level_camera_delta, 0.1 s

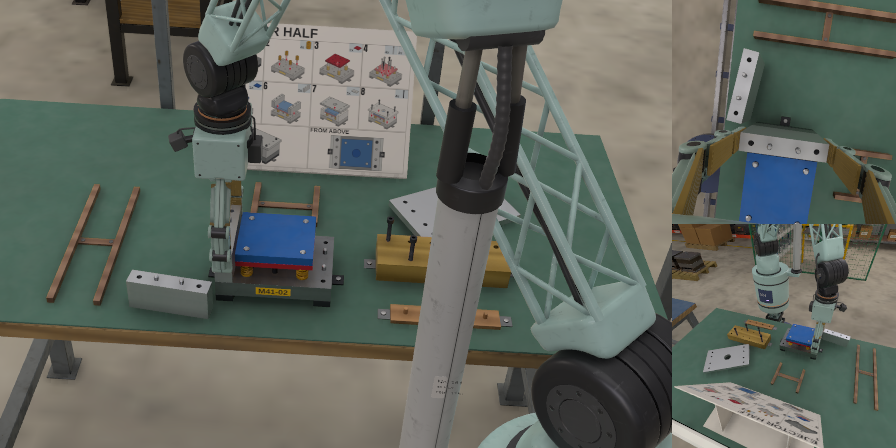R -139 981 1174, 1 100 0, 3 0 100, 141. Base. Camera 1069, 3 63 78, 100 -5 0

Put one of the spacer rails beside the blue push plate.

R500498500500500500513 B500500500
